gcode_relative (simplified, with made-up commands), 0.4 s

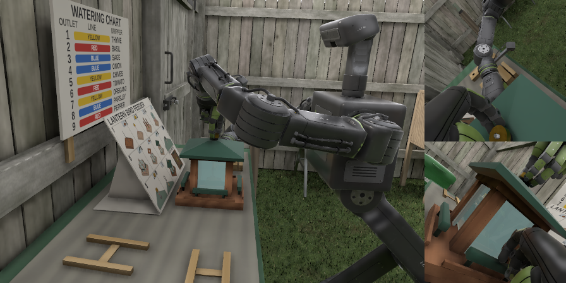R 408 -110 868, 23 53 -81, 33 75 58, 24, tips 16 20 107, 16 75 107, 6 43 74, -10 41 66, -21 39 60. L 420 -8 1032, 1 1 -100, 22 97 1, 22, tips 15 -27 124, 24 -65 125, 6 -63 126, -10 -43 56, -22 -42 51. Base. Camera 415 971 1271, 1 -97 -26, -100 -2 4

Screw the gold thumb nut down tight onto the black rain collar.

T1 G91 G1 X0.0 Y0.0 Z0.0 A0.0 B0.0 C0.0 S9.4
T2 G91 G1 X-0.9 Y-0.3 Z0.5 A-0.3 B0.0 C-37.9 S7.0
